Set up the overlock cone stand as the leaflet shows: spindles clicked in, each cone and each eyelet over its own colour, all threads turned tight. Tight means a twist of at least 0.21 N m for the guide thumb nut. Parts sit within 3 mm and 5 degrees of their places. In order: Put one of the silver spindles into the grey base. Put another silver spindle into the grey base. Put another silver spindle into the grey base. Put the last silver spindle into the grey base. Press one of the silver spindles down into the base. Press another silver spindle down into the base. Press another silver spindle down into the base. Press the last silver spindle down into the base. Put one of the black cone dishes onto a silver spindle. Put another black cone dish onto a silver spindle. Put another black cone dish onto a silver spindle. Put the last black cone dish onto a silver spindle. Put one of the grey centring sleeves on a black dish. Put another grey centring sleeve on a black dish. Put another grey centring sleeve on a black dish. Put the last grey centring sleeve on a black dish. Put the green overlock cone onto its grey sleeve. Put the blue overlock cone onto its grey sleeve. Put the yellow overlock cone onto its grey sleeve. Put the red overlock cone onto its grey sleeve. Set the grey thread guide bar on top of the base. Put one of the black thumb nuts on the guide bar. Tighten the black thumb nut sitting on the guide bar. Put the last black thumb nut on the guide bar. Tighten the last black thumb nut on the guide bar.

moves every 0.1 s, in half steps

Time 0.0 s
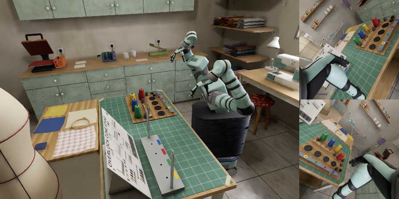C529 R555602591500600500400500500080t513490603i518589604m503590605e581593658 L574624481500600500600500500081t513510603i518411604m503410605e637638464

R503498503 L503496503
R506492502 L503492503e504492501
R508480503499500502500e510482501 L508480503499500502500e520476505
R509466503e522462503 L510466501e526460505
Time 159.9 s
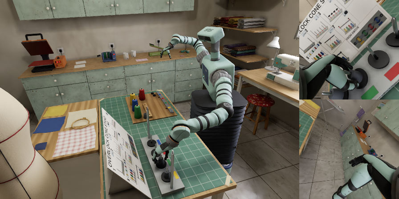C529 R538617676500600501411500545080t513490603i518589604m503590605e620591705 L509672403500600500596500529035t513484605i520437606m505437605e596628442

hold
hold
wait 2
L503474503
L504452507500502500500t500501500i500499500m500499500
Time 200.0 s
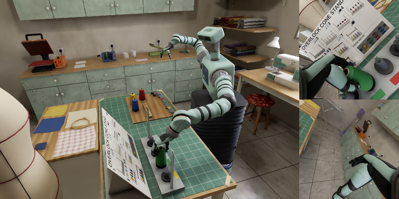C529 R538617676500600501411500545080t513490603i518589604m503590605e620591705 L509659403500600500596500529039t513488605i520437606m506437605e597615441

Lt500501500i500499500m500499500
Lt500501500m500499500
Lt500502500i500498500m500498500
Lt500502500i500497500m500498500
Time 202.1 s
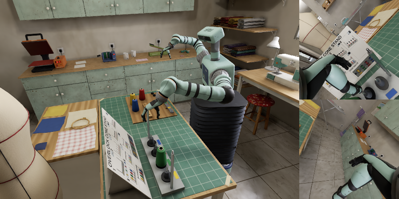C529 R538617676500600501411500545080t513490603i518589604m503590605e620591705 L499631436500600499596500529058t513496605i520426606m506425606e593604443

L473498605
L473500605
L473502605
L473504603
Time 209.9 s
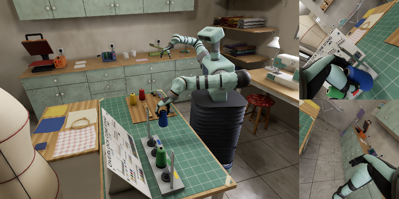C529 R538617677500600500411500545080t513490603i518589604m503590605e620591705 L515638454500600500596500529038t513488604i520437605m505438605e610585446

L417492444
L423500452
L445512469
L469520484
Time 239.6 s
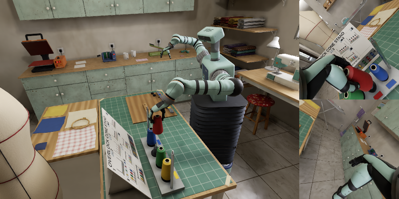C529 R538617676500600500411500545080t513490603i518589604m503590605e620591705 L505632428500600501596500529038t513488604i520437605m505437605e601595443

L486546464
L496538486
L501522498
hold
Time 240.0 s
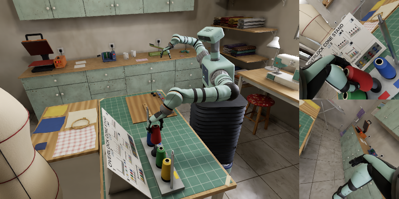C529 R538617676500600501411500545080t513490603i518589604m503590605e620591705 L503641422500600500596500530038t513488604i520437605m505437605e598599443

hold
hold
hold
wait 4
L503496505
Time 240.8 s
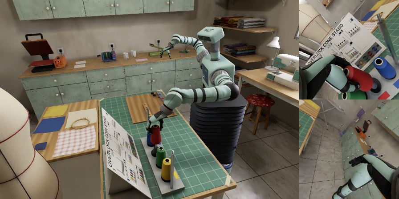C529 R538617676500600501411500545080t513490603i518589604m503590605e620591705 L503641423500600500596500529038t513488604i520437605m505437605e598600443

hold
L503494503
hold
hold
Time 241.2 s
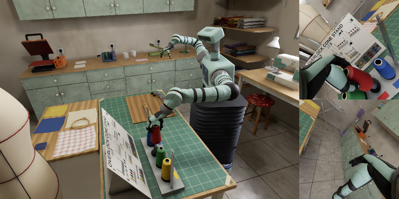C529 R538617676500600501411500545080t513490603i518589604m503590605e620591705 L503641423500600500596500530038t513488604i520437605m505437605e598599443

L501504498502502501500
L500512494
L500518494
L501524498
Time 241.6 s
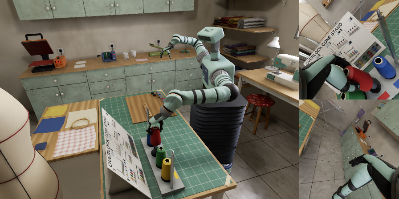C529 R538617676500600501411500545080t513490603i518589604m503590605e620591705 L503644422500600501596500529038t513488604i520437605m505437605e597601442

L502534501
L504542501
L504548501
L502548501
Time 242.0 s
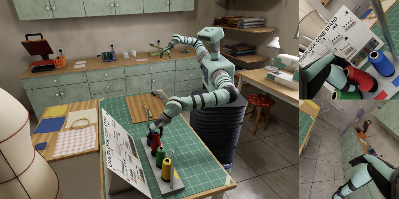C529 R538617676500600501411500545080t513490603i518589604m503590605e620591705 L503652422500600500596500529038t513488604i520437605m505437605e597603442

L501536502
L502520501t502489499i499505499m500505499
L504506501t501496500i500502500m500502500
Lt500501500i500499500m500499500
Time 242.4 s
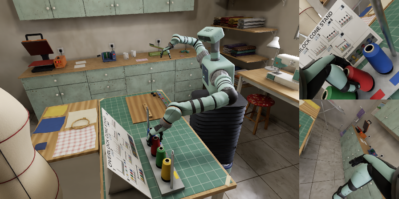C529 R538617676500600501411500545080t513490603i518589604m503590605e620591705 L503660422500600501596500529039t514488604i520437605m505437605e597606442

Lt499501500i500499500
Lt499502500i500498500m500498500
Lt500502500i500497500m500497500
Lt500505500i500493500m500493500
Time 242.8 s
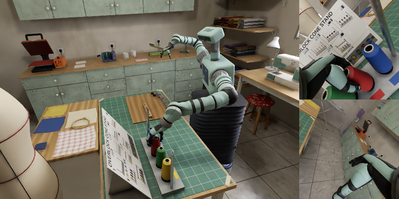C529 R538617676500600501411500545080t513490603i518589604m503590605e620591705 L503659422500600500596500529044t513491605i521434605m505435605e597606442

Li500493500m500493500
Lt500502500
hold
hold
hold
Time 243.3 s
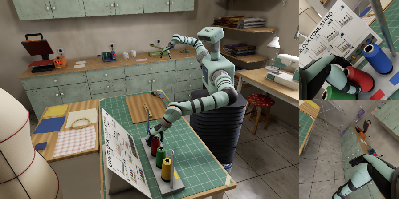C529 R538617676500600501411500545080t513490603i518589604m503590605e620591705 L503659422500600500596500529054t513494605i521428605m505428605e597606442

L503476503
L506454508t500497500i499502500m500503500
L513442527t500494500i499505500m500505500
L523442549m500505500
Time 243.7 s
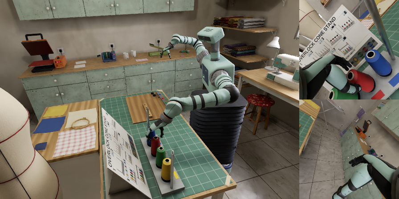C529 R538617676500600501411500545080t513490603i518589604m503590605e620591705 L504652425500600500596500529049t513492605i520430605m505430605e599601442

L532454572t500495500i500505500m500504500
L539470591i500501500m500501500
L541486598500502500500t500493499i500503499m500504499
L540496602t500499500i500501500m500501500
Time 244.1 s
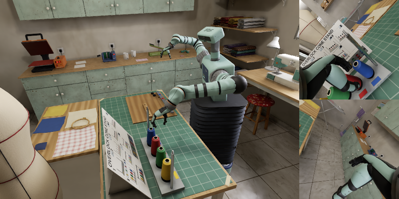C529 R538617677500600501411500545080t513490603i518589604m503590605e620591705 L511645443499600499596501528040t513486604i520434605m505434605e607590444

L535502605t500501500
L529506605
L525510604
L523512605
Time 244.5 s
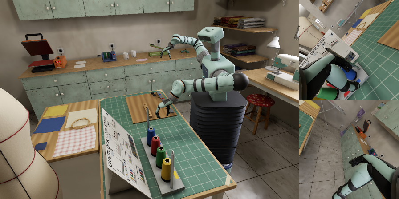C529 R538617677500600501411500545080t513490603i518589604m503590605e620591705 L517647466499600499596501528040t513487604i520434605m505435605e607589444

L520512606
L518512606e443562493
L516512605
L514512605501502498500
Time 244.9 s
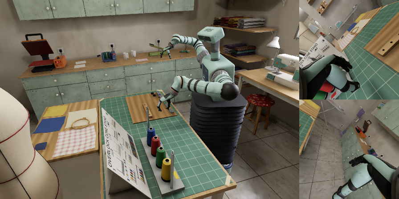C529 R538617677500600501411500545080t513490603i518589604m503590605e620591705 L520650490499600500596501528040t513487604i520434605m505435605e595601443

L514516605
L514516605
L513514604
L513514604
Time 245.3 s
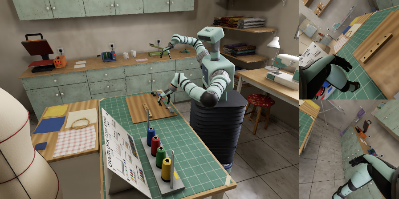C529 R538617677500600501411500545080t513490603i518589604m503590605e620591705 L522654513500600500596500527040t513487604i520434605m505435605e574614451

L513516604
L511518603502502501500
L511518603
L511518603
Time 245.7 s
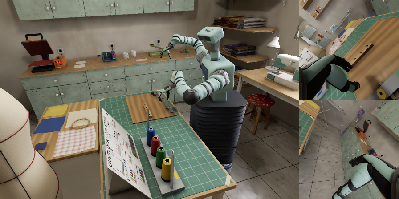C529 R538617677500600501411500545080t513490603i518589604m503590605e620591705 L523658537500600500596500526040t513487604i520434605m505435605e554618469

L511522603e440512603
L511524602e451516606
L512526598e463516602
L513530589e474520594
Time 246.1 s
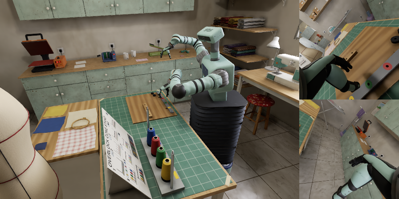C529 R538617677500600500411500545080t513490603i518589604m503590605e620591705 L524664560500600499596500527040t513487604i520434605m505435605e542620492

L510530566e487526571
L506526537e497528539
L504514514e502520515
L504502501
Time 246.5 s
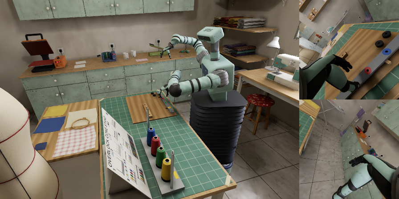C529 R538617677500600500411500545080t513490603i518589604m503590605e620591705 L525670571500600500596500527040t513487604i520434605m505435605e540624502

hold
hold
hold
hold
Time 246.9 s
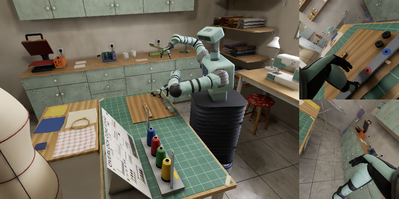C529 R538617677500600500411500545080t513490603i518589604m503590605e620591705 L525670571500600500596500526040t513487604i520434605m505435605e540624502

hold
hold
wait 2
L502498494
hold
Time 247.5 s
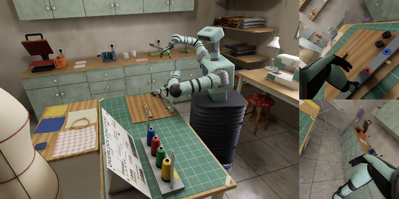C529 R538617677500600500411500545080t513490603i518589604m503590605e620591705 L525670570500600500596500526040t513487604i520434605m505435605e540625502

L501498496
hold
hold
L502512499
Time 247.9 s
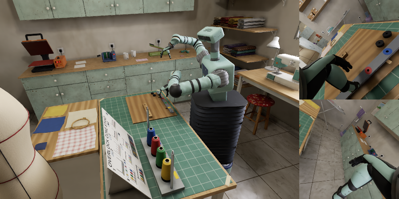C529 R538617677500600500411500545080t513490603i518589604m503590605e620591705 L525671570500600500596500526040t513487604i520434605m505435605e540625502

L503526497498502499500
L503534497
L503534497
L503526497
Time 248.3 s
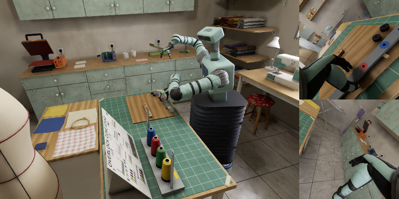C529 R538617677500600500411500545080t513490603i518589604m503590605e620591705 L525678570500600499597500526040t513487604i520434605m505435605e541631502

L502516499
L502508499
hold
hold
Lt500497500i500503500m500503500
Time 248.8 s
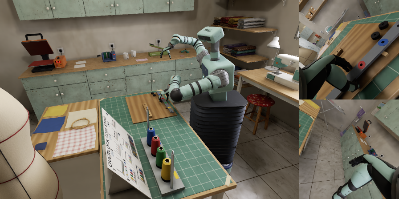C529 R538617677500600500411500545080t513490603i518589604m503590605e620591705 L525681570500600499597500526040t513487604i520434605m505435605e542633501

Lt500495500i500505500m500505500
Li500505500
Lt500496500i500505500m500505500
Lt500496500i500505500m500505500
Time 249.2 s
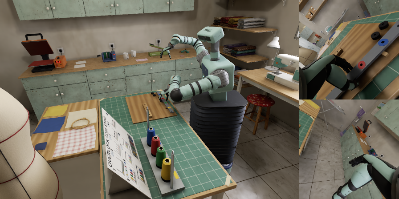C529 R538617677500600500411500545080t513490603i518589604m503590605e620591705 L525680570500600499597500526030t513482604i520440605m505440605e542633501

Li500506500m500505500
Lt500496500i500506500m500505500
Lt500501500i500506500m500505500
Lt500497499i500502499m500501499
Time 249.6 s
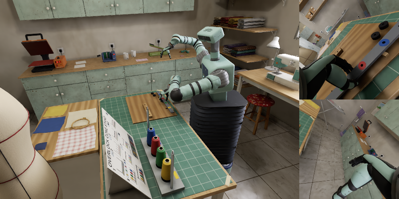C529 R538617677500600500411500545080t513490603i518589604m503590605e620591705 L525680570500600499597500526024t513482605i520446606m505445606e542633501

Lt500490497i499504498m500502498
Lt501482496i499505498m500504498
Lt501483496i499507498m500506498
Li499508498m499507498
Lm499508497
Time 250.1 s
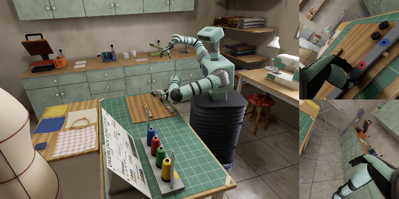C529 R538617677500600500411500545080t513490603i518589604m503590605e620591705 L525681570500600499597500526021t513478604i520445605m506444605e542633501

hold
Lt502485496
hold
L501494496
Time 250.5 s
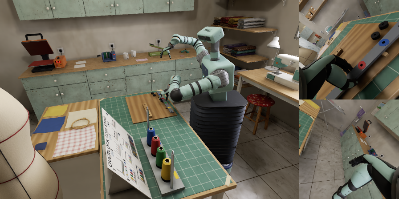C529 R538617677500600500411500545080t513490603i518589604m503590605e620591705 L525681570500600499597500526021t513478604i520445605m505445605e542633501

L501478490
L500458479e498480479
L494444452
L489436426
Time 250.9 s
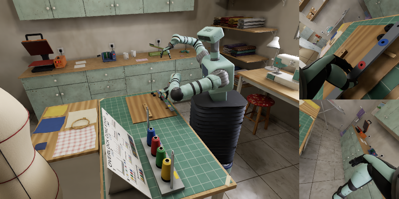C529 R538617677500600500411500545080t513490603i518589604m503590605e620591705 L525675566500600500597500525021t513479604i520445605m505445605e542628496

L489434411
L488436407500498500500
L487440406e540472408
L486442406e549478413
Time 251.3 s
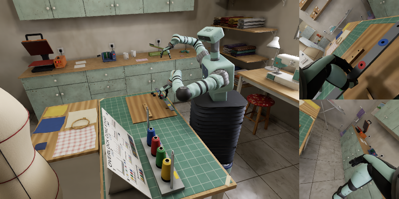C529 R538617677500600500411500545080t513490603i518589604m503590605e620591705 L522660545500600500597500526021t513479604i520445605m505445605e549619476

L486442406e556474417
L486444406e561472422
L487446404e566474428
L487446404499498502500
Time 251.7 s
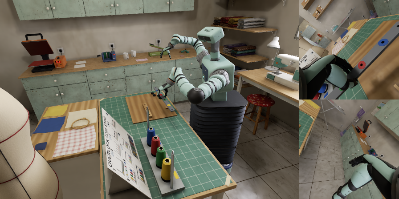C529 R538617677500600500411500545080t513490603i518589604m503590605e620591705 L519649526500600500597500526021t513479604i520445605m505445605e564613458

L485444406
L485446406
L487448404
L488448402
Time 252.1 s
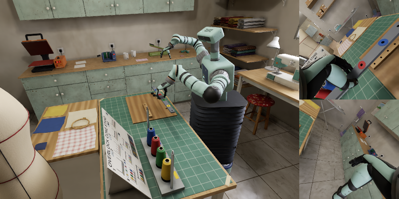C529 R538617677500600500411500545080t513490603i518589604m503590605e620591705 L516638505499600500596500527021t513479604i520445605m505445605e581605448

L487450404498498499500
L487450404
L486452402
L488454402
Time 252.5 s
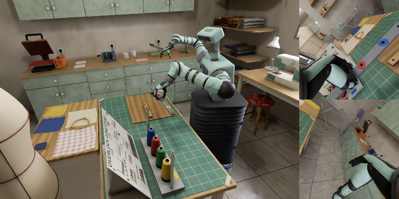C529 R538617677500600500411500545080t513490603i518589604m503590605e620591705 L513626481500600500596500528021t513479604i520445605m505445605e595597444

L488456400
L488458400
L489462398
L487468398499498502500
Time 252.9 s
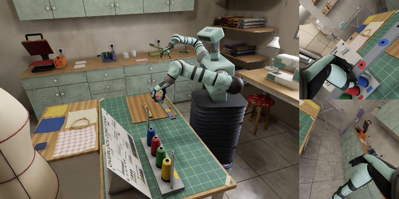C529 R538617677500600500411500545080t513490603i518589604m503590605e620591705 L510617458500600500596500528021t513479604i520445605m505445605e602592444

L487474396
L490480395
L490488395
L490498395498498499500
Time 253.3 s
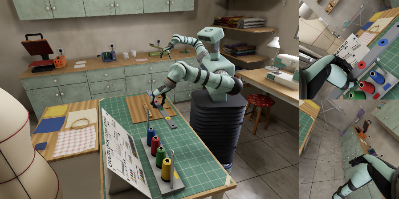C529 R538617676500600500411500545080t513490603i518589604m503590605e620591705 L508613435499600501596501528021t513479604i520445605m505445605e600593444

L489510398
L490518409t500485496m500507498
L494524438
L498526466
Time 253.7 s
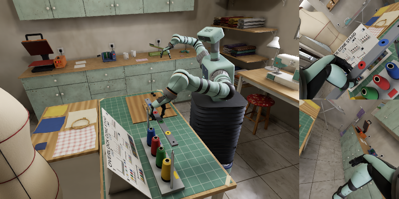C529 R537617676500600501411500545080t513490603i518589604m503590605e620591705 L506617415499600501596500529021t513478604i520445605m505445605e593599444

L500516487
hold
hold
L503496503
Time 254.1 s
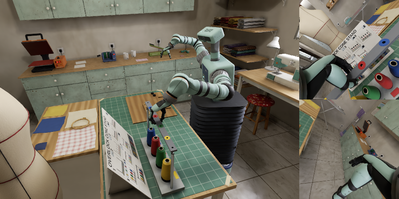C529 R538617676500600501411500545080t513490603i518589604m503590605e620591705 L506619413500600500596500529021t512478604i520445605m505445605e592600444

hold
hold
hold
hold
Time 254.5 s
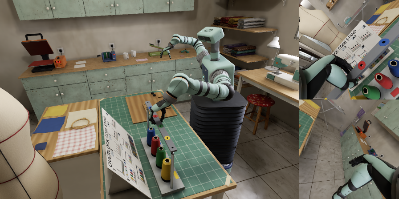C529 R538617676500600501411500545080t513490603i518589604m503590605e620591705 L506619413500600500596500529021t512478604i520445605m505445605e593600444

hold
L503496505
hold
L503496503
